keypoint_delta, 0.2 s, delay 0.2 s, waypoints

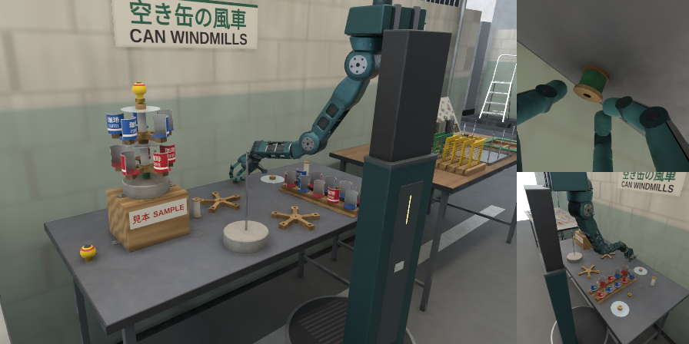R -102 603 1711, -62 73 27, -40 -1 -92, 29, tips 0 -50 152, 8 4 153, -8 4 153. Base. Camera 643, 1 32 95, 100 -2 0

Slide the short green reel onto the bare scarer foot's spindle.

R502522504498500496502500504t500500500i499500500m501500500 B500500500
